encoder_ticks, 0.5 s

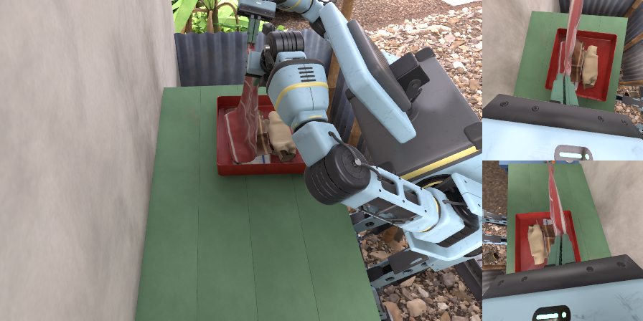R joints 148 71 -76 86 -45 95 -64, 485 -366 330, 19 71 -68, 96 -1 26, 2. L joints 155 5 -79 78 112 -73 -14, 483 -143 335, 20 -54 -82, -97 1 -24, 2. Torso joints 288. Base. Camera 583 736 974, -4 -68 -73, -100 6 0
3734,2858,1186,3022,1532,3132,1325,2,3809,2100,1152,2931,3318,1212,1888,2,288,0,0,2048

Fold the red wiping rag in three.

3703,2943,1184,3137,1549,3097,1334,0,3788,2101,1163,3026,3275,1191,1984,2,288,0,0,2048
